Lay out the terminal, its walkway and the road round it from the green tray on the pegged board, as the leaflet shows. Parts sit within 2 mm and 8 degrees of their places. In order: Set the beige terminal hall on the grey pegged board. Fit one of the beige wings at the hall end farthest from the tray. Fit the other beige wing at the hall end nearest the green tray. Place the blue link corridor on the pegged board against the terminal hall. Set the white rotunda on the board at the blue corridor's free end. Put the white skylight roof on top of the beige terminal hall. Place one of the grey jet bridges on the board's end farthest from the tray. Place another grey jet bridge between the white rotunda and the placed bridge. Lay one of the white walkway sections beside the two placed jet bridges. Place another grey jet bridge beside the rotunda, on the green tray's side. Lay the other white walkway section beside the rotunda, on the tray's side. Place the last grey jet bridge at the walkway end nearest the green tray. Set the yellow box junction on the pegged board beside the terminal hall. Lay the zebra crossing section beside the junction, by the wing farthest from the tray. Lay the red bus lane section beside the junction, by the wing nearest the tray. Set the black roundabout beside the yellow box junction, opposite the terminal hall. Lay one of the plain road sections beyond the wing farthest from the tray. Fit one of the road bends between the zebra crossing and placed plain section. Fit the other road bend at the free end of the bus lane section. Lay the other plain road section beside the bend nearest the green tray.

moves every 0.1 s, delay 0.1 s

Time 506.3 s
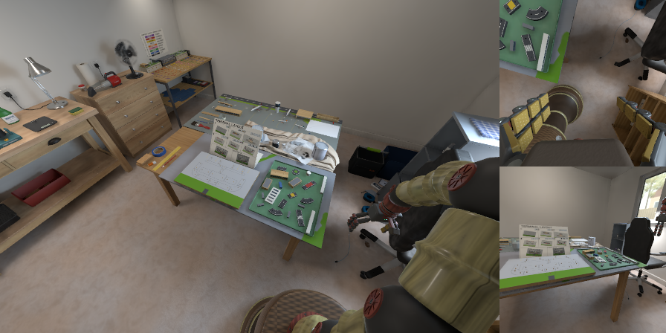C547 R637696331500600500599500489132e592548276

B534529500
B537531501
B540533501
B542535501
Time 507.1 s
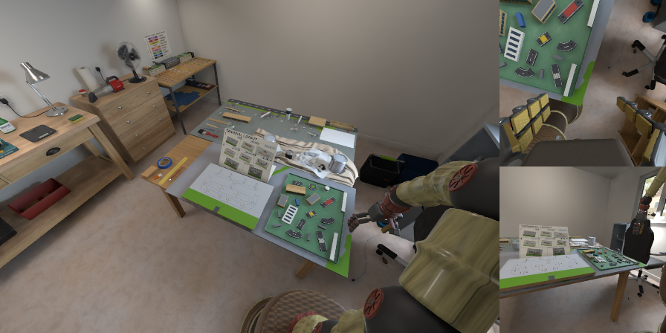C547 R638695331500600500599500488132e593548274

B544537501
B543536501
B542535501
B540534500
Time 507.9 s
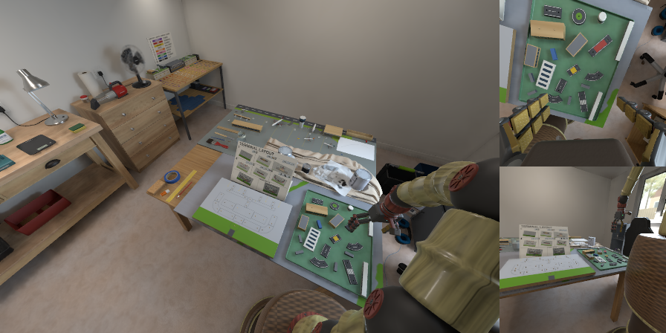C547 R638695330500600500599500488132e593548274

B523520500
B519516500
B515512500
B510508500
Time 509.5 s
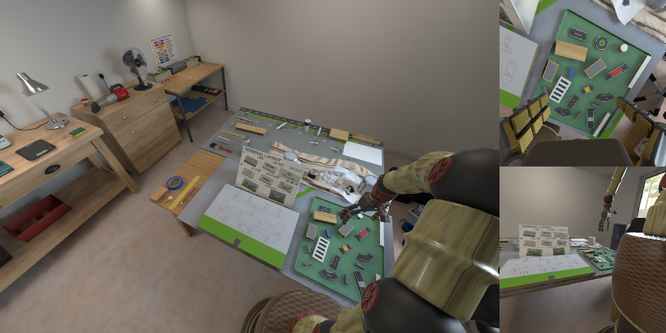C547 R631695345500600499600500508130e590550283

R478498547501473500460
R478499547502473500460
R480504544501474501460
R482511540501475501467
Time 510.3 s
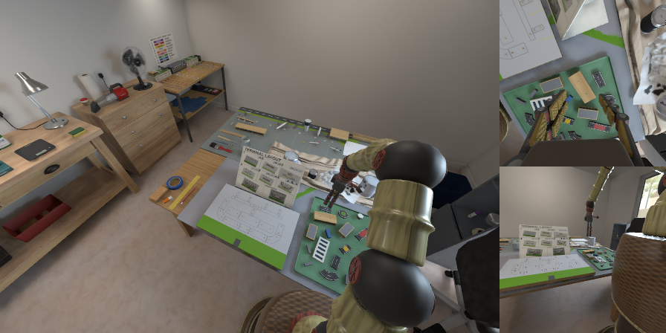C547 R617709378500600499564501577069e586565306

R496550507501473500500
R497550503501475500500
R499544500502481500500
R500535499502488500500
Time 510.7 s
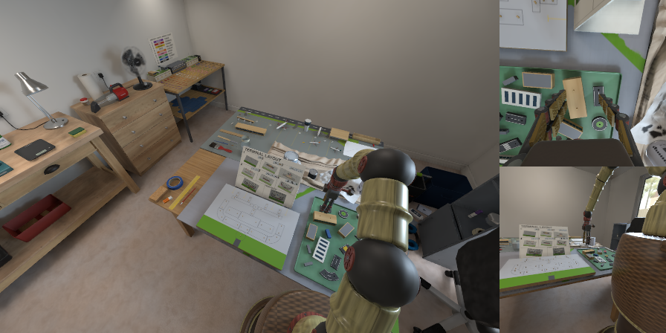C547 R615730381500600499531501595069e589580316

R500523499
R500514498
R500506499
hold
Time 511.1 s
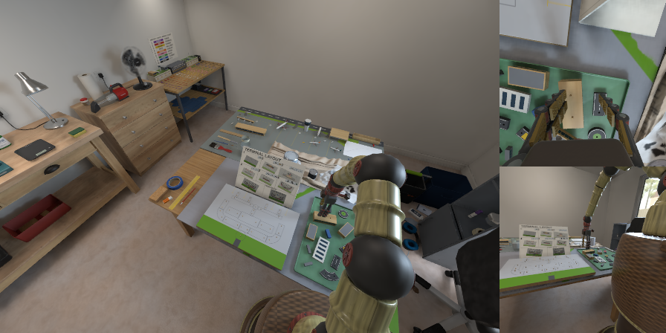C547 R615740381500600500524500597069e590587319

R500498499500500500500
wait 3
R499498499
hold
R498497499
R498496499
hold
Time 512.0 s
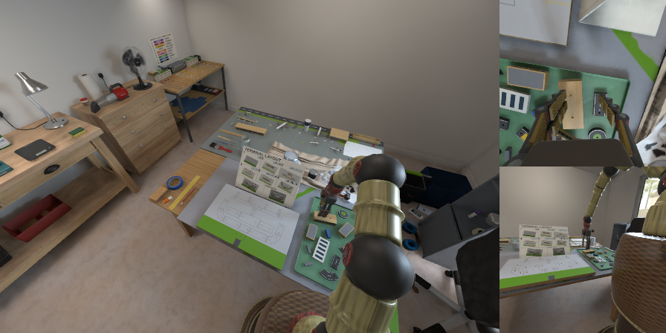C547 R615740381500600500524500597069e590588320

hold
hold
R503499493
R506499488
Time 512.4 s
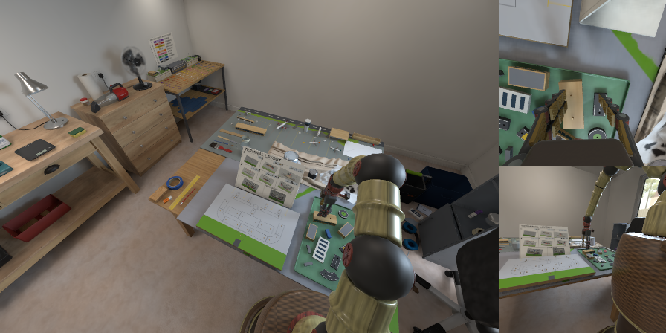C547 R615740381500600500524500597069e590587320

R507498488
R506498491
R505498491
R505499490
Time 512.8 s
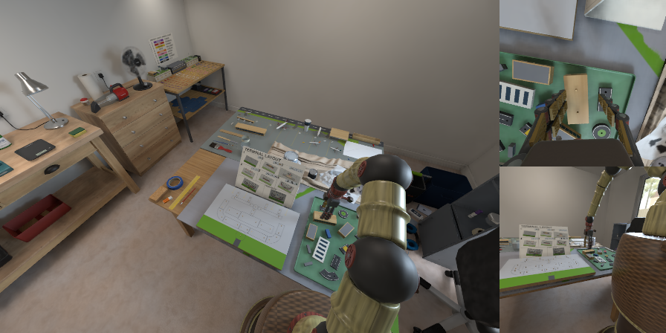C547 R618740377500600500524500597069e592586318

R506499489
R505500489
R503500493
hold
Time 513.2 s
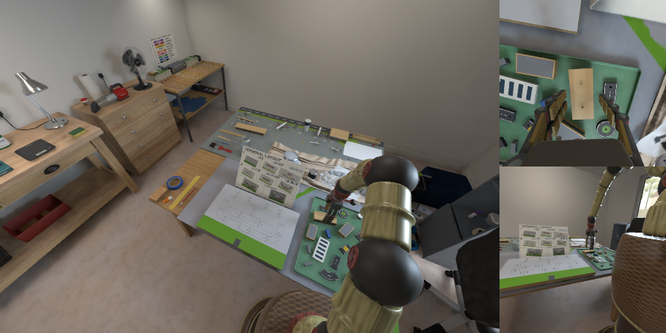C547 R620740373500600500524500597069e594585316

hold
R499498499
hold
hold
R499506499
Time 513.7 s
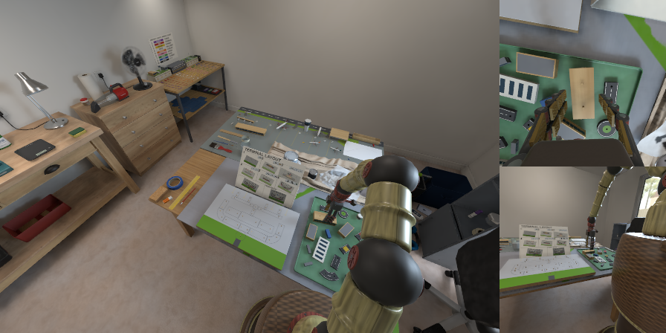C547 R621740373500600500524500597069e594585316

R499513499
R499517499
R500515500
R500512499
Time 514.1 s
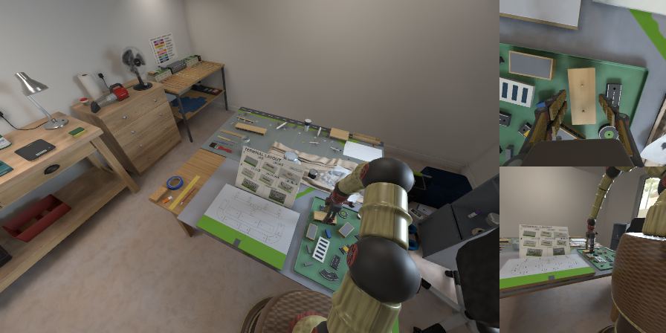C547 R620746373500600500524500597069e595589318

R500508499
R499505499
R499505499
hold
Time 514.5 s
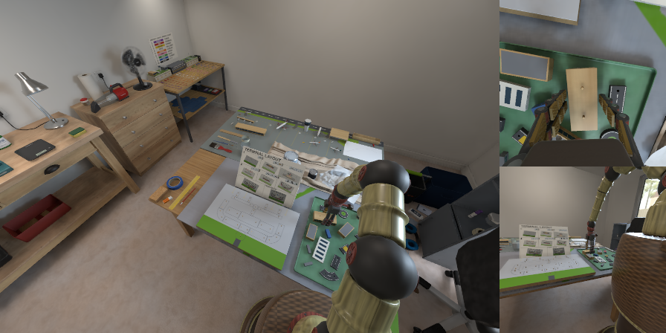C547 R620751372500600500524500597069e596593319

hold
hold
R499498499500500499477
hold
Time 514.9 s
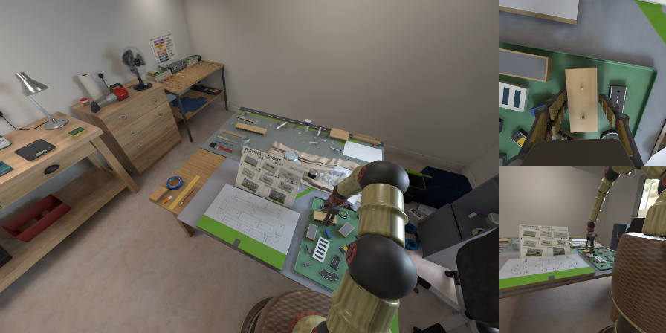C547 R621751373500600500524500597069e596594319

hold
hold
hold
hold
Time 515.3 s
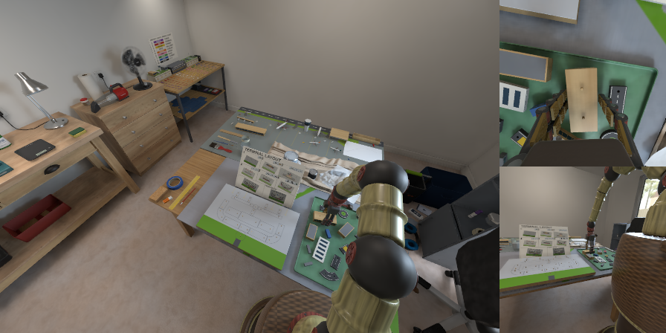C547 R621751373501600500524500597064e596593319

hold
hold
hold
hold
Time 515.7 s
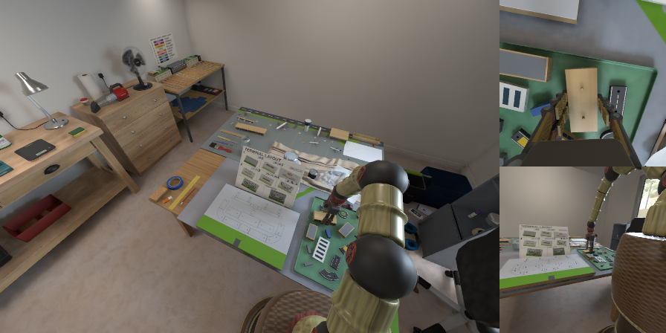C547 R621751373501600500524500597055e596593320

hold
hold
R499485499
R498473499
R493467498
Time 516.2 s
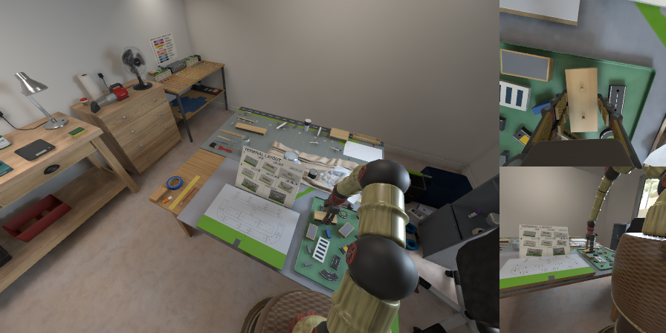C547 R620748372501600500524500597055e595592318

R485473494
R480482494
R478491494
R481497495499501501500
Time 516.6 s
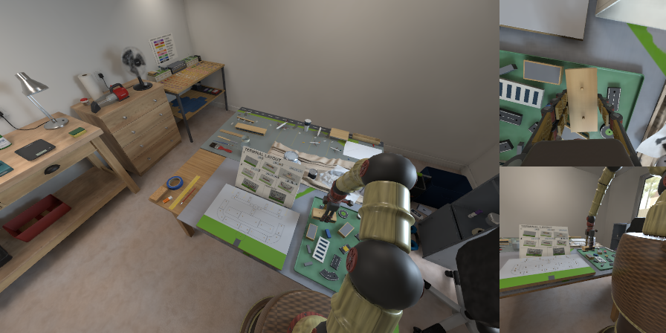C547 R614739371501600500525500597055e591583316

R484498496
R477498494500502500500
R465498493500502500500
R452497494500502500500
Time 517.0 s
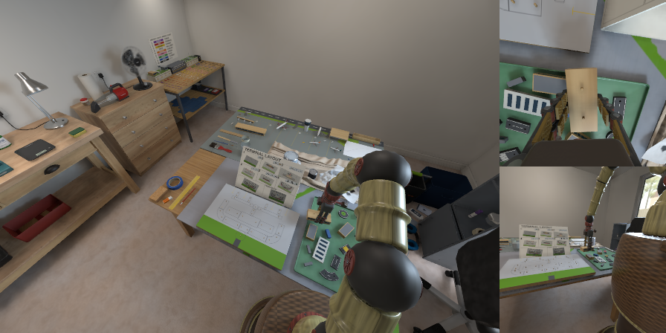C547 R605739369501600500527500596055e586581315

R446497495500503500500
R444498496500503500500
R444498499500503501500
R444498501500503501500
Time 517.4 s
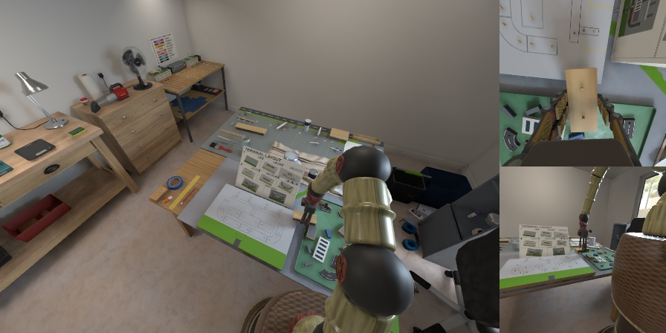C547 R583738368502600500530500595055e574578316

R444498502500503501500
R444498502500503501500
R445498502500503501500
R445498502500503501500
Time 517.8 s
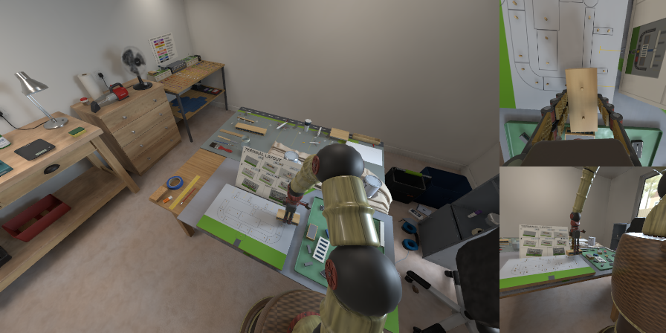C547 R559738369502600500535500594055e559577317

R445498502500504501500
R445498502500504501500
R445498503500503502500
R445498503500503502500
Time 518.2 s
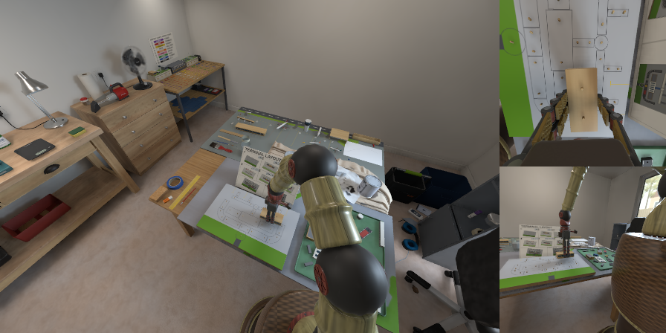C547 R536738370502600499540500592055e545578317

R445498503500503501500
R449501503
R456504503500501501500
R470507501
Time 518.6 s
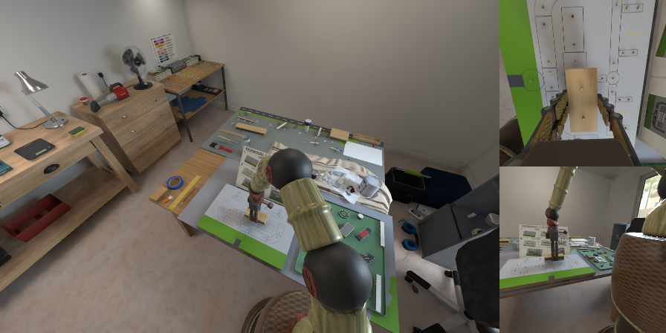C547 R513739371502600499543500590055e531580317

R483508501
R494504500
hold
R501497499
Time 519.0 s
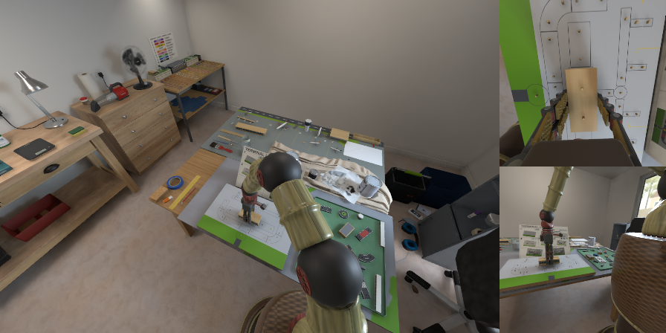C547 R507743372501600499543501590055e526584318

hold
hold
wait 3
R502498499
hold
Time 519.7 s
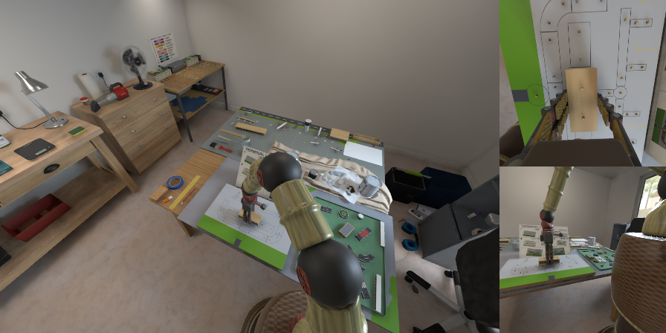C547 R507743372500600499543501590055e526584318

R502498499
hold
R501497499
R500497499501501500500
R499498499
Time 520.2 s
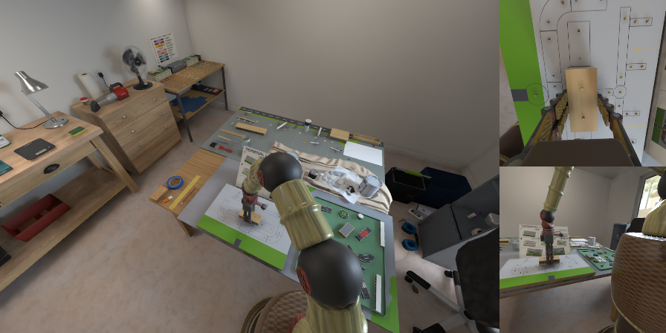C547 R507743372500600499543501590055e526584318

R498499498500500499500
R499499498
R499500499
R500501499
